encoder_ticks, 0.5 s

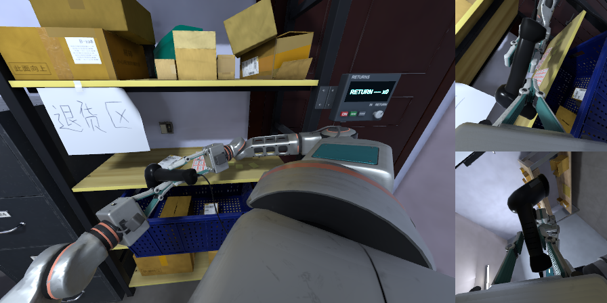R joints 85 103 -95 118 -15 62 -10, 425 -350 157, 38 93 -4, -32 9 -94, 39. L joints 59 -1 -73 93 -133 20 -70, 459 -331 111, 13 -99 -2, -34 -2 -94, 0. Torso joints 287. Camera 93 -80 434, 43 -78 -45, -88 -48 0
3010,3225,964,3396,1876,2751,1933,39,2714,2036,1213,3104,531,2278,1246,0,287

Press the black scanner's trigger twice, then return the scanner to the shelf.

3001,3226,969,3397,1855,2754,1959,30,2668,2034,1212,3103,502,2253,1240,0,287
